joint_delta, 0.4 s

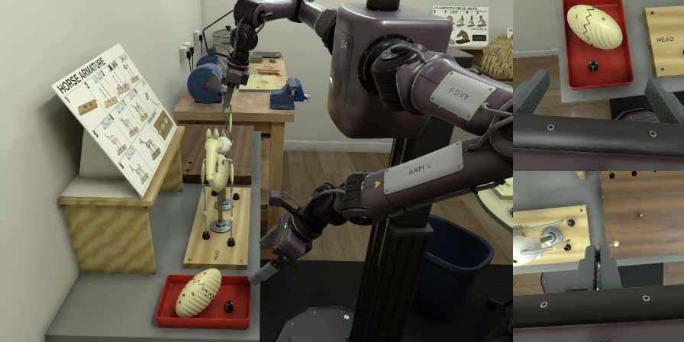R joints 118 76 -111 132 -83 -4 -30, 408 -292 278, 27 -3 -96, -8 -100 1, 4. L joints 62 103 -121 140 7 -29 -112, 333 281 129, 62 -16 -77, -24 -97 0, 110. Torso joints 894. Base. Camera 390 921 705, -6 -87 -49, -100 6 2

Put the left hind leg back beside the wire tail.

R486416503612513491694496 L501496500497498499503500
